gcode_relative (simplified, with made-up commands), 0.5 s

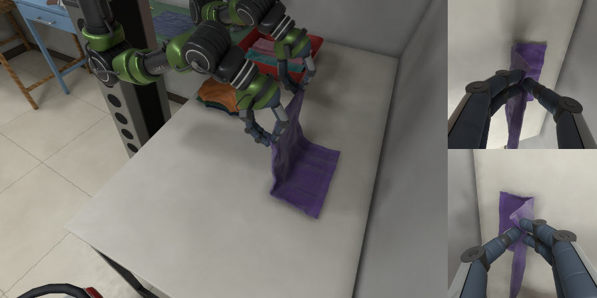R 523 -255 224, 35 -1 -93, -92 -16 -35, 0, tips 0 -10 145, 12 4 147, -12 5 147. L 532 -36 224, 35 -1 -94, 94 0 35, 0, tips 0 9 146, 12 -7 148, -12 -8 147. Base. Camera 607 -671 659, -28 59 -76, 90 43 0

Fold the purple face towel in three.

T1 G91 G1 X-46.7 Y1.8 Z-39.4 A0.1 B3.6 C-0.2 S0.0
T2 G91 G1 X-47.6 Y2.6 Z-39.0 A0.1 B3.5 C0.0 S0.0
